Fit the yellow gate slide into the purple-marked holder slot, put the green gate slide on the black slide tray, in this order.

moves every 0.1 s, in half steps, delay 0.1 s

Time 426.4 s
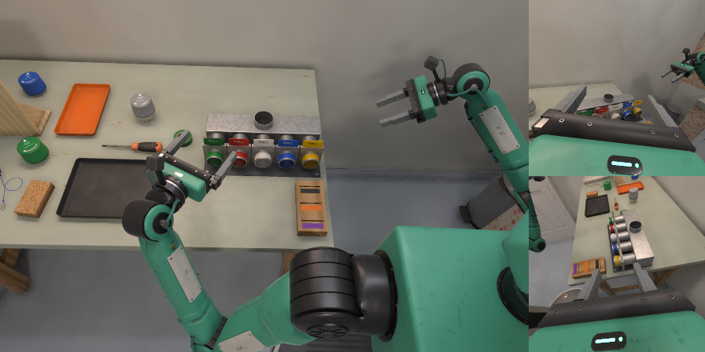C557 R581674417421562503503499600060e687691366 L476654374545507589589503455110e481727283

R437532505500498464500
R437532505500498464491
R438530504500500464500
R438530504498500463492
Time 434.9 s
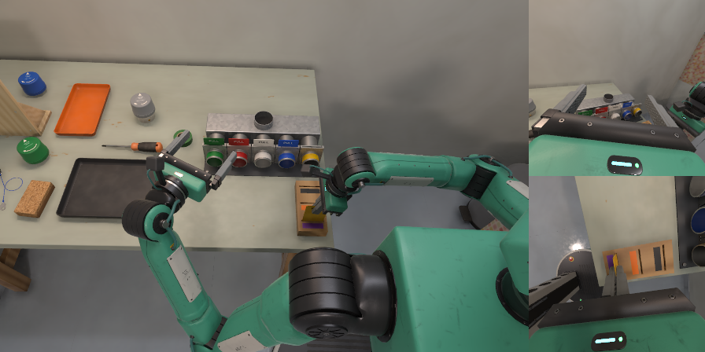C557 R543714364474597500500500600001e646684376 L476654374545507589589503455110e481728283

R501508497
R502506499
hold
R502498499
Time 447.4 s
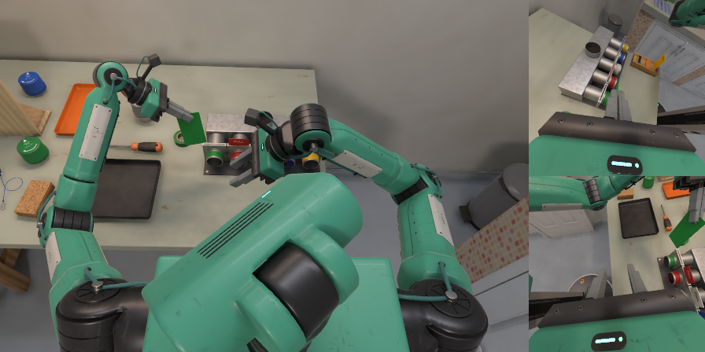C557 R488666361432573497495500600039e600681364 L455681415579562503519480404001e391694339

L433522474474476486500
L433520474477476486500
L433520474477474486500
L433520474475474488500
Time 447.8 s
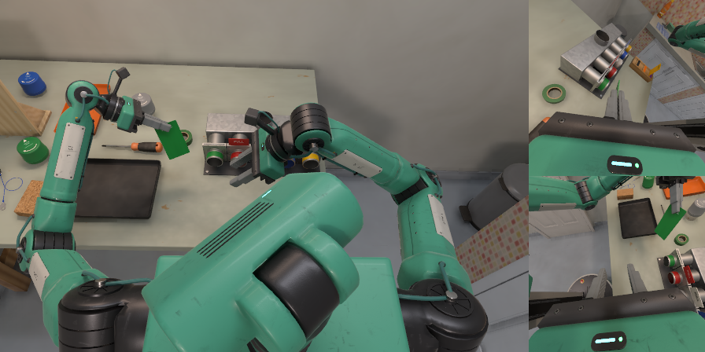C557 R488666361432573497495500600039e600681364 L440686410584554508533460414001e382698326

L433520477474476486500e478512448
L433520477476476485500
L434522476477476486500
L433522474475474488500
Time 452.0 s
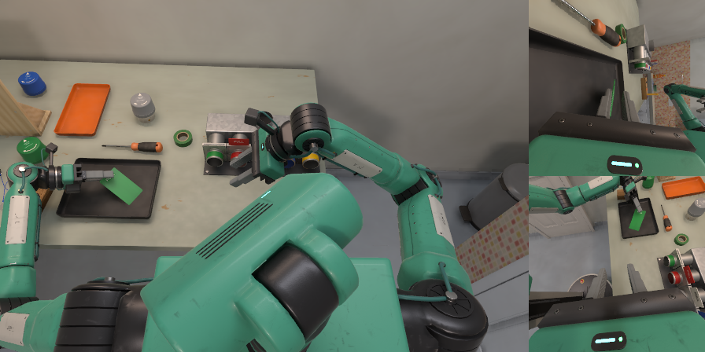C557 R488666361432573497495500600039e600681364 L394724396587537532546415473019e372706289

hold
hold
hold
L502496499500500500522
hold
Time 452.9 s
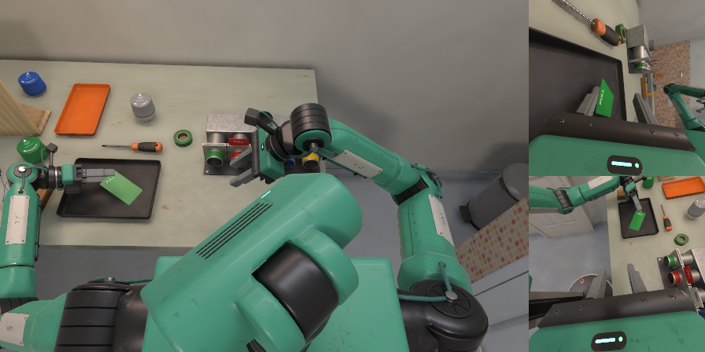C557 R488666361432573497495500600039e600681364 L394724396587537532546415473063e372706289

L492498503
L484498508
L480484510
L484458508
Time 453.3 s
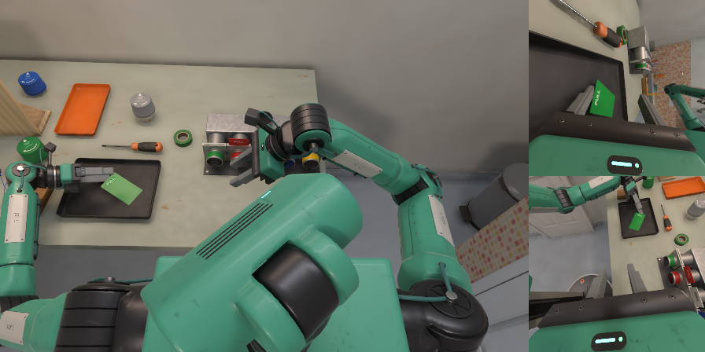C557 R489666361432573497495500600039e600681364 L393724397587538532546416473083e372706290

L484434501498498504500
L478416495496500512500
L469412489495500518500
L464416488493500522500e463444505
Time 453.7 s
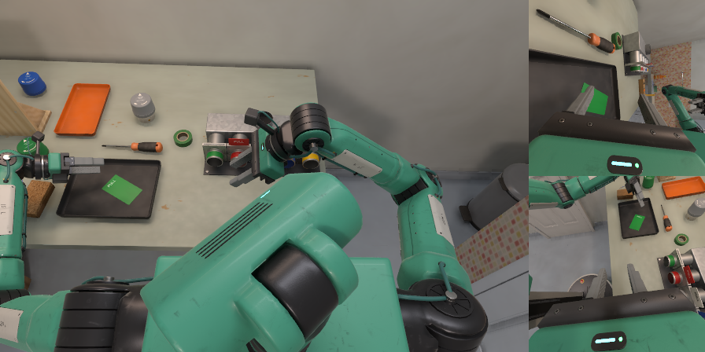C557 R488666361432573497495500600039e600681364 L388712398585541532550417475083e367699291

L466432489491500520500
L476450492495500515500
L488472493497500509500
L495488496
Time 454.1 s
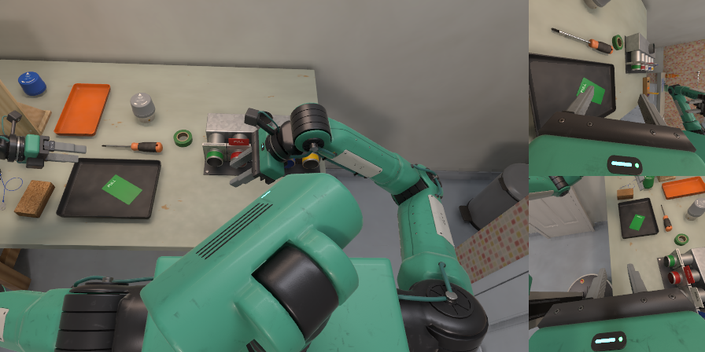C557 R488666361432573497495500600039e600681364 L381698396579554529561423479083e360689292

L501494497
hold
hold
hold
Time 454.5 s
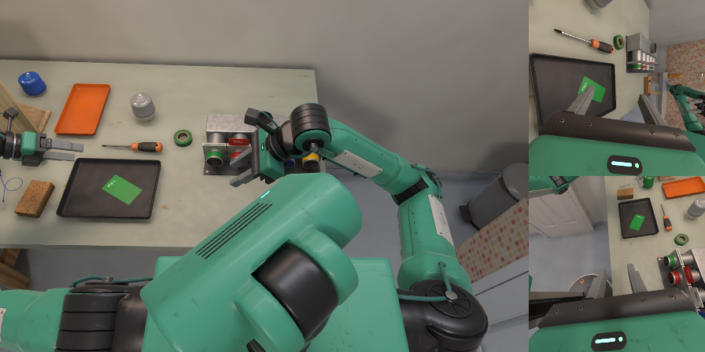C557 R488666361432573497495500600039e600681364 L380697396578556529562424480083e359687292

hold
hold
L503498498
hold
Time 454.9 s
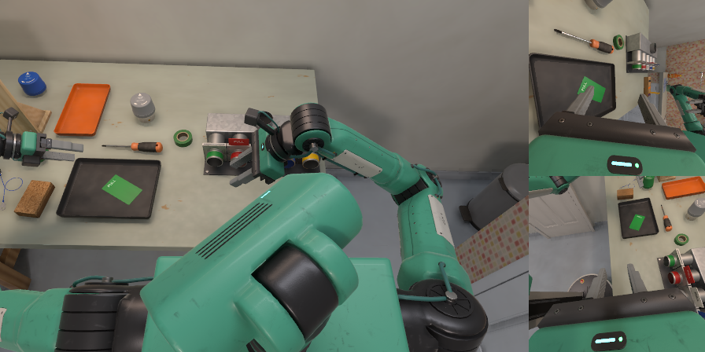C557 R488666361432573497495500600039e600681364 L380697396578556529562424480083e359687292

hold
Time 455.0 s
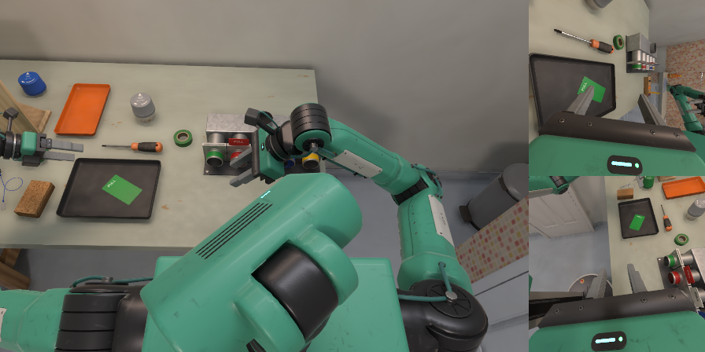C557 R488666361432573497495500600039e600681364 L380697396578556529562424480083e359687292

hold
hold
hold
hold
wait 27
done
